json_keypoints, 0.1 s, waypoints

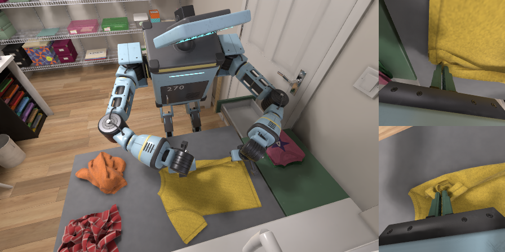R 494 -101 823, -41 6 -91, 10 99 1, 4. L 484 186 792, -41 4 -91, -11 -99 1, 5. Base. Camera 908 -164 1553, -67 16 -73, 23 97 0
{"right": {"points": [543.3, -107.5, 932.1, 492.4, -113.0, 822.9, 495.0, -88.7, 823.2]}, "left": {"points": [533.1, 181.3, 900.8, 482.2, 173.5, 791.7, 484.9, 198.2, 791.5]}, "base": [0.0, 0.0, 0.000]}

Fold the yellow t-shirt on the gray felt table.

{"right": {"points": [580.0, -111.4, 902.7, 521.8, -117.8, 797.1, 524.6, -91.3, 797.3]}, "left": {"points": [547.4, 179.4, 893.1, 489.3, 171.9, 787.5, 492.2, 198.4, 787.4]}, "base": [-0.4, -0.2, 0.000]}
